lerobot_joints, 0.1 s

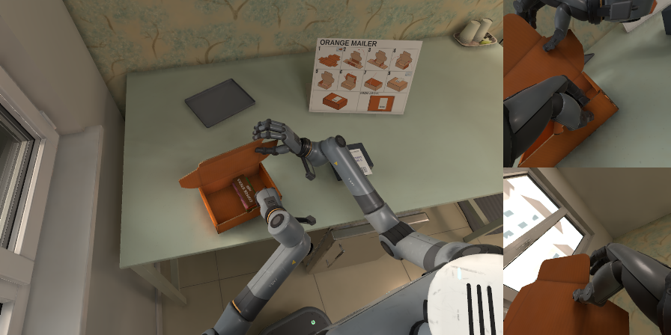R joints 25 13 -3 89 125 -47 -82, 643 -4 1237, 41 90 -14, 10 10 99, 45, tips 21 16 124, 26 77 125, 6 77 124, -15 77 121. L joints 20 27 -53 121 -10 -80 58, 512 17 1064, 24 -3 -97, -96 13 -24, 0, tips 17 -40 122, 24 -54 124, 6 -52 124, -13 -50 121. Torso joints 811. Base. Camera 155 260 1938, 49 -24 -84, -42 -91 2
{"right_j1.pos": 25.0, "right_j2.pos": 12.5, "right_j3.pos": -2.9, "right_j4.pos": 89.2, "right_j5.pos": 124.9, "right_j6.pos": -47.4, "right_j7.pos": -82.1, "right_grip.pos": 47, "right_thumb_x.pos": 21.4, "right_thumb_y.pos": 15.9, "right_thumb_z.pos": 124.0, "right_index_x.pos": 26.3, "right_index_y.pos": 77.4, "right_index_z.pos": 124.7, "right_middle_x.pos": 5.6, "right_middle_y.pos": 77.3, "right_middle_z.pos": 124.4, "right_ring_x.pos": -15.3, "right_ring_y.pos": 77.3, "right_ring_z.pos": 121.2, "left_j1.pos": 19.7, "left_j2.pos": 27.5, "left_j3.pos": -52.7, "left_j4.pos": 121.4, "left_j5.pos": -10.2, "left_j6.pos": -79.7, "left_j7.pos": 57.9, "left_grip.pos": 0, "left_thumb_x.pos": 16.7, "left_thumb_y.pos": -40.1, "left_thumb_z.pos": 122.4, "left_index_x.pos": 24.1, "left_index_y.pos": -54.3, "left_index_z.pos": 124.4, "left_middle_x.pos": 5.6, "left_middle_y.pos": -52.5, "left_middle_z.pos": 123.6, "left_ring_x.pos": -12.9, "left_ring_y.pos": -50.2, "left_ring_z.pos": 120.7, "t1.pos": 810.6, "forward.pos": 0.0, "left.pos": 0.0, "turn_left.pos": 0.0}

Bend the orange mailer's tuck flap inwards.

{"right_j1.pos": 26.4, "right_j2.pos": 12.4, "right_j3.pos": -2.0, "right_j4.pos": 87.6, "right_j5.pos": 124.6, "right_j6.pos": -54.0, "right_j7.pos": -90.3, "right_grip.pos": 46, "right_thumb_x.pos": 14.2, "right_thumb_y.pos": 17.0, "right_thumb_z.pos": 123.0, "right_index_x.pos": 26.2, "right_index_y.pos": 76.9, "right_index_z.pos": 124.7, "right_middle_x.pos": 5.6, "right_middle_y.pos": 78.1, "right_middle_z.pos": 124.4, "right_ring_x.pos": -15.7, "right_ring_y.pos": 77.1, "right_ring_z.pos": 121.2, "left_j1.pos": 19.5, "left_j2.pos": 27.5, "left_j3.pos": -52.9, "left_j4.pos": 121.4, "left_j5.pos": -10.2, "left_j6.pos": -79.7, "left_j7.pos": 58.0, "left_grip.pos": 0, "left_thumb_x.pos": 21.6, "left_thumb_y.pos": -69.1, "left_thumb_z.pos": 108.4, "left_index_x.pos": 22.6, "left_index_y.pos": -34.4, "left_index_z.pos": 114.5, "left_middle_x.pos": 5.6, "left_middle_y.pos": -45.3, "left_middle_z.pos": 119.3, "left_ring_x.pos": -12.9, "left_ring_y.pos": -44.6, "left_ring_z.pos": 117.9, "t1.pos": 810.7, "forward.pos": 0.0, "left.pos": 0.0, "turn_left.pos": 0.0}
